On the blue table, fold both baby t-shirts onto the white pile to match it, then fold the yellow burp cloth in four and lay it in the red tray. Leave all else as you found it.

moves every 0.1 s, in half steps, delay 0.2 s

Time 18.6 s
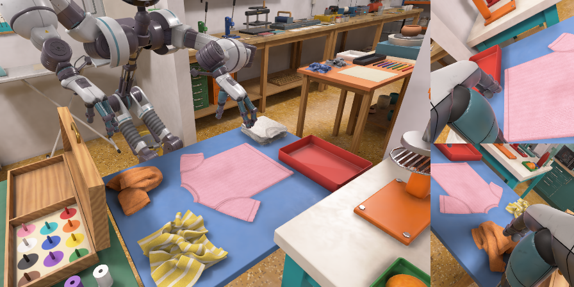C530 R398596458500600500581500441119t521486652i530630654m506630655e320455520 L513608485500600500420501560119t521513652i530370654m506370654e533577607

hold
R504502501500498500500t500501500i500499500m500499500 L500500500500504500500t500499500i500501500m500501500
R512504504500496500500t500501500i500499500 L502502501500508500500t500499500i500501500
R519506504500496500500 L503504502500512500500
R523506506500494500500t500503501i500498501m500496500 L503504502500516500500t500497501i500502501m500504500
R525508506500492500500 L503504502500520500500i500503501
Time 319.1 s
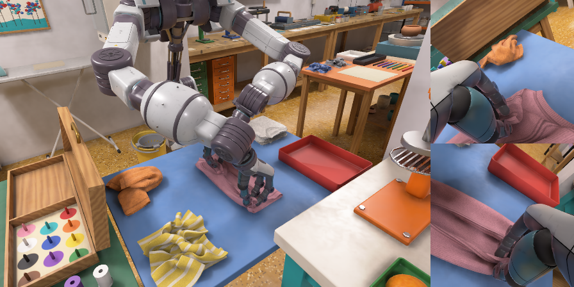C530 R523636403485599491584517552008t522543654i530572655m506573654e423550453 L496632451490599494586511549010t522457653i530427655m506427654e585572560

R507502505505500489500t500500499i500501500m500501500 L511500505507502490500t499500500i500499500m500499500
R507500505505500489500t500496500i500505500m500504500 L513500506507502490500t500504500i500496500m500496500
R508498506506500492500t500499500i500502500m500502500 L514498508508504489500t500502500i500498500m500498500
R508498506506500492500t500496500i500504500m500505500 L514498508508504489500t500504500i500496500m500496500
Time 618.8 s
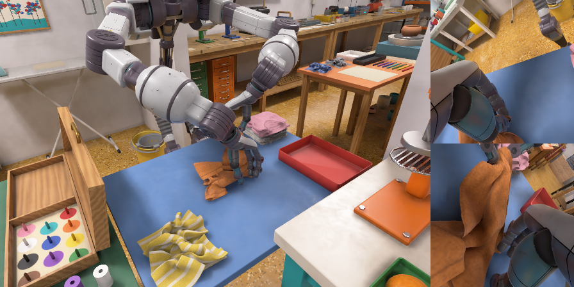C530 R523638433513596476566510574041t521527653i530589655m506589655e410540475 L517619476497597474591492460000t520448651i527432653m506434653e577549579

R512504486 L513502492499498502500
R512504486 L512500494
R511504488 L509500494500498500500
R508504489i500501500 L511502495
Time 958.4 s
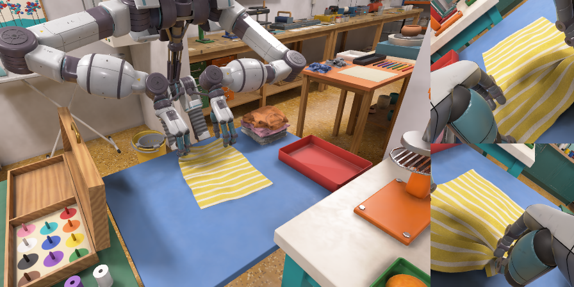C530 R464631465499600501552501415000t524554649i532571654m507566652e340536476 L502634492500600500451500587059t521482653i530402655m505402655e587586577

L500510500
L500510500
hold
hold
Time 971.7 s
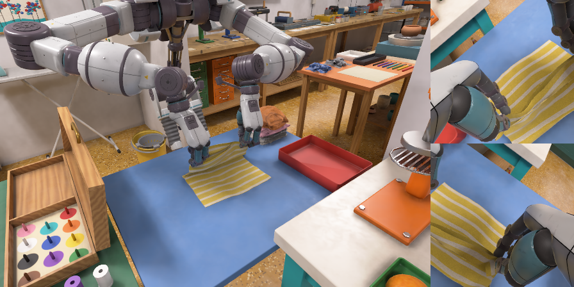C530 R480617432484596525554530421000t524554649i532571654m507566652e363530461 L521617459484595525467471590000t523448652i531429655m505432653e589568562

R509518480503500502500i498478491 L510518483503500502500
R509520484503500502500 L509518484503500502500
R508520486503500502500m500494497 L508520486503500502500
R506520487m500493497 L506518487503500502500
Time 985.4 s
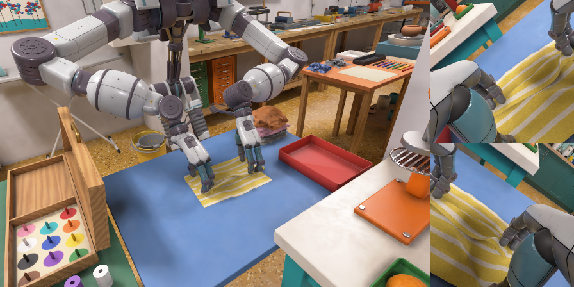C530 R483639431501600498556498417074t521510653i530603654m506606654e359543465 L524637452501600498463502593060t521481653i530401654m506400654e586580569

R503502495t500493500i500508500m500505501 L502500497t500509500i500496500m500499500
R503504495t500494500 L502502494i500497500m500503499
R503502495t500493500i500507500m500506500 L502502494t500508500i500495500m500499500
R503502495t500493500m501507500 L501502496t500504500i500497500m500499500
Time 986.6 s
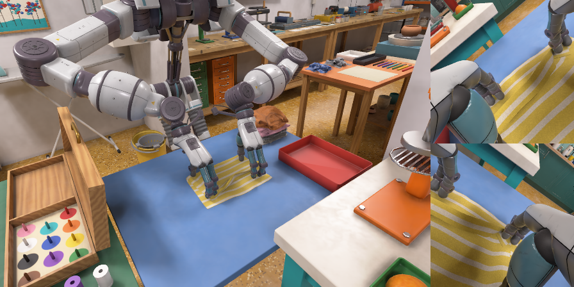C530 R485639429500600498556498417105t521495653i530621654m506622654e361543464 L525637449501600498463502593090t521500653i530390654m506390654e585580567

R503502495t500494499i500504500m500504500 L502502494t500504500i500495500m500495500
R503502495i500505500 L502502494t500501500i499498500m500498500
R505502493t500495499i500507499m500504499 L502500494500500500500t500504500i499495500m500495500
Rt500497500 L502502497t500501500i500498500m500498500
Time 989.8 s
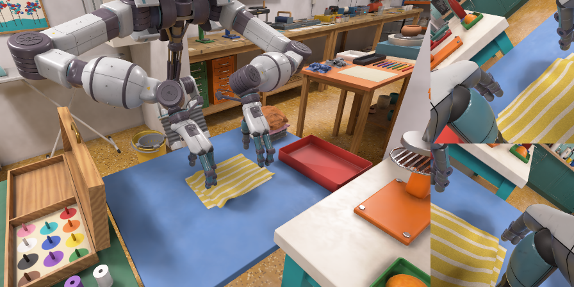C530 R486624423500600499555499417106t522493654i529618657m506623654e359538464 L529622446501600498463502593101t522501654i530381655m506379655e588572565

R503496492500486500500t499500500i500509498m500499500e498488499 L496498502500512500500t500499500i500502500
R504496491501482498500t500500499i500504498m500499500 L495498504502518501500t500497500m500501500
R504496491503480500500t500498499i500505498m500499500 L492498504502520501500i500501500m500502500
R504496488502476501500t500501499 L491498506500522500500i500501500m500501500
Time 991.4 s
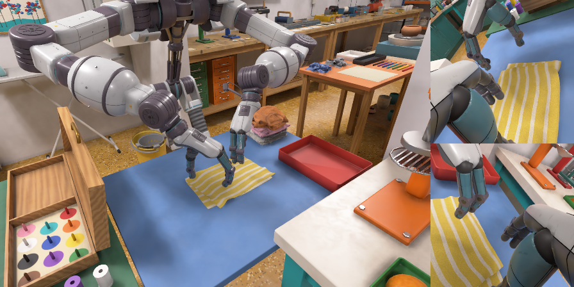C530 R492622413502600500597498476089t522504653i530616655m506611654e366532460 L516621450501600500532500595082t522491654i530389655m506389655e594564566

R527506490499462494500t500508500i500498500m500497500 L456506500502534501500t500498500i500503500m500505500
R527508492501464496500t501521499i500492501m500492499 L457508502500534503500t500498500i500503500m500505500
R526508494501466496500t499500500i500497500m500498500 L464508502499532502500t500497500i500503500m500505500
R526506494499468494500t499498500m500497500e547522489 L469508502500530500500i500504500
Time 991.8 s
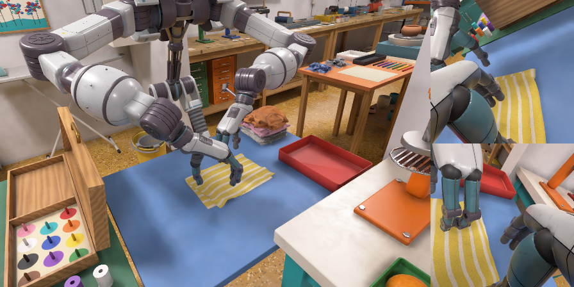C530 R498623411506600501600494504077t522510653i530608654m506607654e373539458 L507622450501600500555500583074t522489654i530394655m506395655e591563562

R524508497499468494500t499495500i500497499m500497500e546520491 L476508503502528501500t500497500m500503500
R524510497502470494500t500502500i500495500m500496500e549522493 L483512503502524501500t500497500i500504500m500502500
R520518499502472494500t500504500i500495500m500495500 L488514504500518500500t500497500i500504500m500503500
R519524501501476496500m500499500 L490518503500514500500t500497500i500505500m500502500
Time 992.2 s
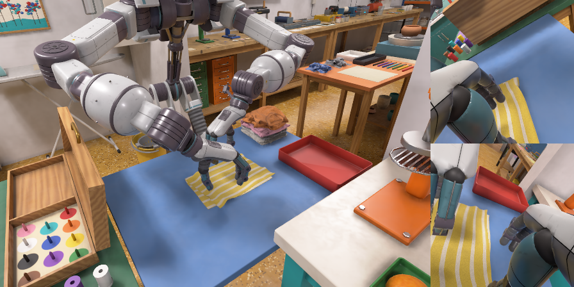C530 R503625410509600503595490529068t521514653i530604654m506602654e383544456 L500624451501600500573500568066t522486654i530398655m506400655e588563557

R519524501502480497500t501512499i500493500m500497500 L493520503502514501500t500497500i500502500
R518522503502482497500t500500499i500499500m500499500 L496518502500512500500t500485498i500509499m500506499e493504495
R513520502501484498500t500501500i500499500 L496516502500510500500t500499500i500501500m500501500e495502497
R507512500t500496500i501500500m500499500 Lt500501500e497502498
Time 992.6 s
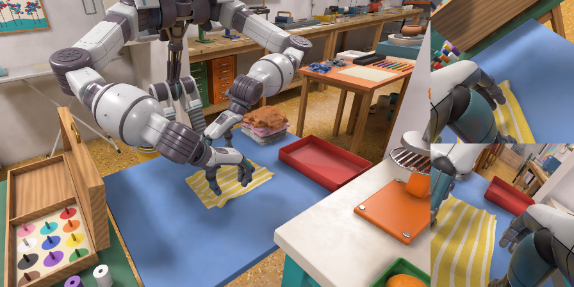C530 R508629410512599507588486546058t521520653i530598654m506598654e393550455 L498628451501600500581500559059t522483654i530402655m506403655e585565556

R504504501500498500500i500499500
Ri500499500 L500500500
hold
L500502500
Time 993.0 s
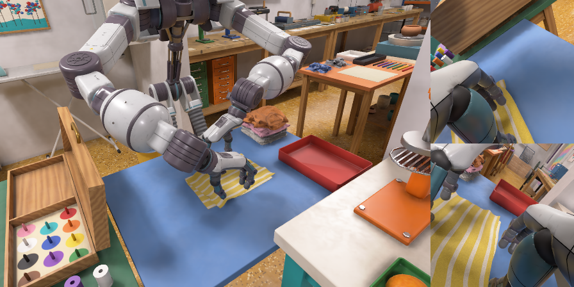C530 R510632411513599508584485552056t522520653i530597655m506597654e398552455 L497630451501600500583500555055t522480653i530404655m506404655e584565555

R498504499 L502506501
R496508499 L502510501
R494514501 L500516500
R494514501 L500518500
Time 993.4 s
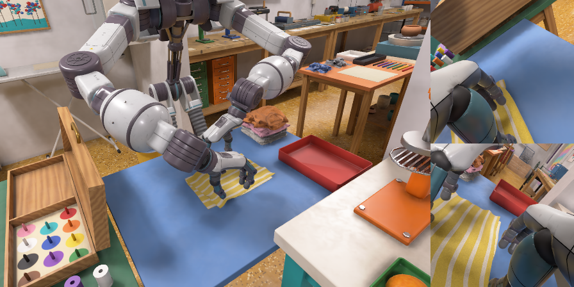C530 R510632411513599508584485552056t522519653i530596655m506596654e398552455 L497630452501600500583500555056t522480653i530404655m506404655e584566556

R496516499 L500518500
R496516499 L501516498499500502500
R496514499 L500516500
R497510500 L502514501
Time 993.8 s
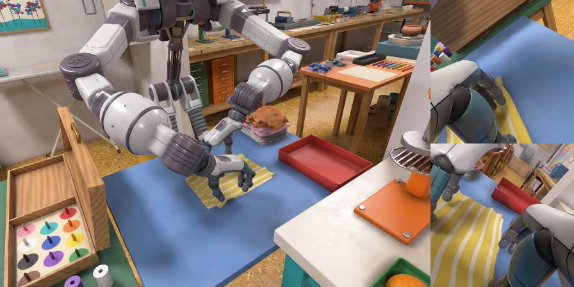C530 R509635411513599508584485552056t522519653i530596655m506596654e398554456 L497634452501600500583500555056t522480653i530404655m506404655e584568556

hold
R499502502
hold
L500502500
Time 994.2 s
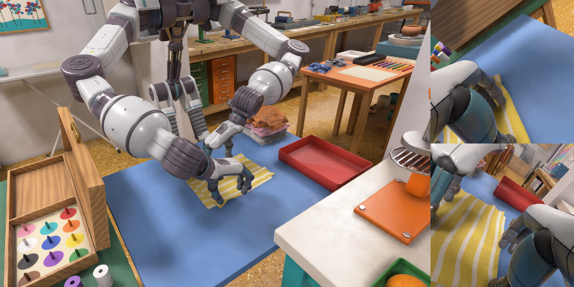C530 R508637411513599508584485552056t522519653i530596655m506596654e398555456 L498636451500600500583500555056t522480653i530404655m506404655e583569557

hold
hold
hold
hold
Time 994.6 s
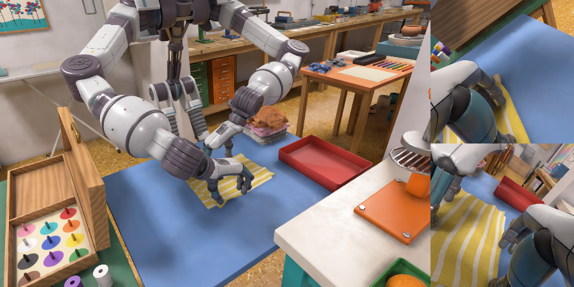C530 R508637411513599508584485552056t522519653i530596655m506596654e398555456 L498636451500600500583500555056t522480653i530404655m506404655e583569557

R500502500
hold
R500504500 L500502500
hold
R500504500
hold
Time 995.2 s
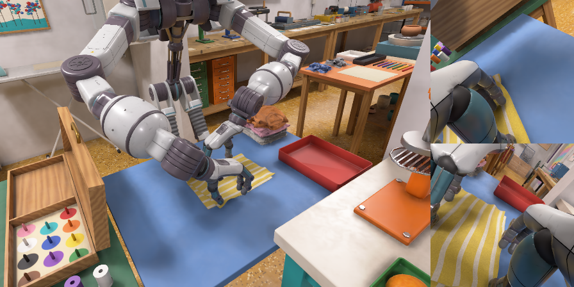C530 R508638411513599508584485552056t522519653i530596655m506596654e398555456 L498637451500600500583500555056t522480653i530404655m506404655e583569557

R502504501
hold
L500502500
R500504500t499501501
hold
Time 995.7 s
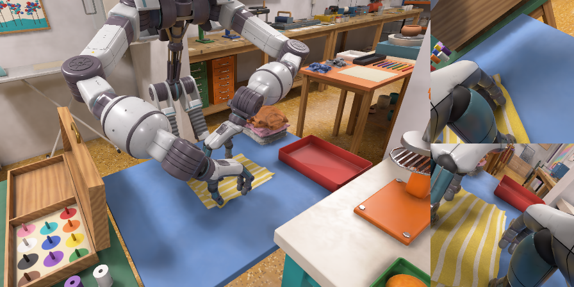C530 R508638411513599508584485552056t522519653i530596655m506596654e398556456 L498637452500600500583500555056t522480653i530404655m506404655e583569557

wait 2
L501502498
R501504498
hold
R500502500 L500502500
Rt500500499
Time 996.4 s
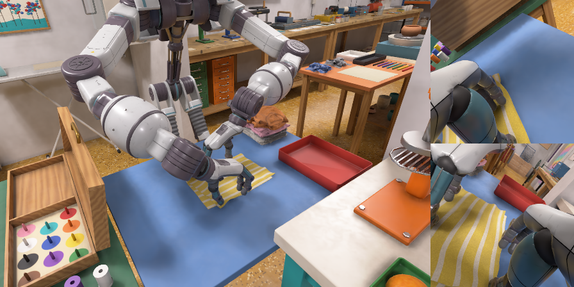C530 R508638411512599508584485552056t521520654i530596655m506596654e398555456 L498637452500600500583500555056t522480653i530404655m506404655e583570557

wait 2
R500504500
R498504499 Lt499500500
R494502498t500499500
R492502497 Lm499499500
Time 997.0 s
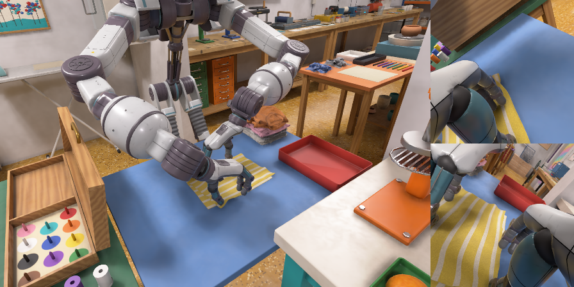C530 R508638411513599508584485552056t521520653i530596655m506596654e398556456 L498637452500600500583500555056t522480653i530404655m506404655e583570557

R491504499
R491504499t500499501
R490504498t500498501
R488504496
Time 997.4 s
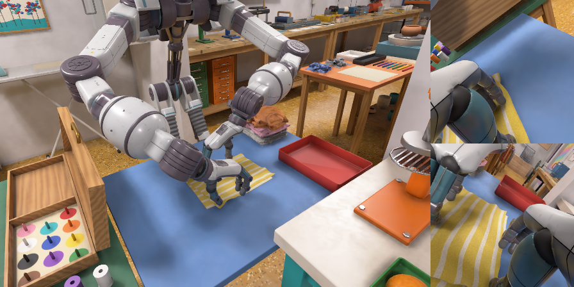C530 R506638411513599508584485552055t521521653i530596655m506596654e397556456 L498637452500600500583500555056t521480653i530404655m505404654e583570557

R488506496
R488506496t501496500 Lt500501500m501500500
R487506498
R487506498t501495500
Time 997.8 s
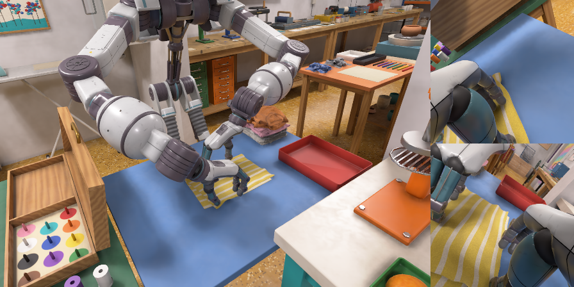C530 R504638410513599508584485552054t521522653i530596655m506596654e396556457 L498637452500600500583500555056t521480653i530404655m505403654e583570557

R490504498
R491504499t501495501
R491506499t500495501 Lt501501500
R492504497
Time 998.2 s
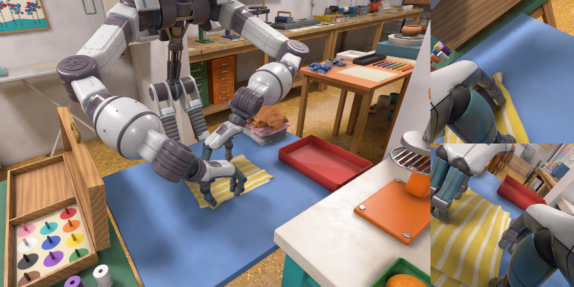C530 R502638410513599508584485552055t522521653i530596655m506596654e394556457 L498637452500600500583500555056t521480653i530404655m506403654e583570557

R492506497
Rt500495500
hold
R498506499 Lt501501500
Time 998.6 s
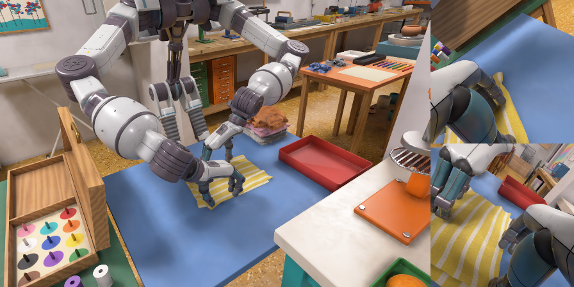C530 R501638409513599508584485552056t522520654i530596655m506596654e393556457 L498637452500600499583500555057t521481653i530404655m506403654e583570557

Lm499500500
L501494498t500499500i500501500m500501500
L501480498m500501500
L501470498i500502500
L501468498t500492499i500506499m500502499
L509474494500500503500t501483498i500511498m500505499
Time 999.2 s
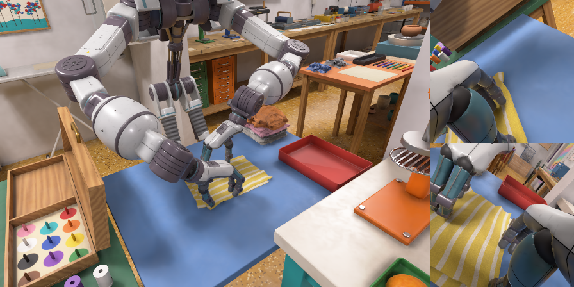C530 R501638409512599508584485552056t521519653i530596655m506596654e393556457 L498636452500600500583500555056t522481653i530404655m506404654e584569557

L523480485498500506500t500498500i500502500m500503500
Rt500497500 L541486473497500505500t500501501i500500501m500504501
L558488463497500505500t500499500i500502500m500501500
L567490457495500507500t501487498i500509498m500503499e504494501
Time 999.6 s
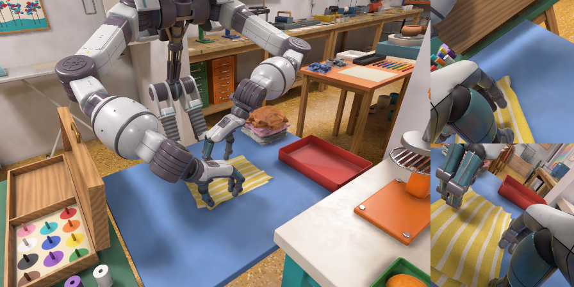C530 R501638409513599508584485552057t521519653i530596655m506596654e393556457 L500629450498600499583502555038t522469652i530412654m506408654e585567557

L568496455497500508500t500499500i500502500m500502500
L564498455497500505500t499501501i500501501m500504501
Rt500498500 L557504457497500505500t499504501
L550506460497500505500t500498500i500503500m500505500
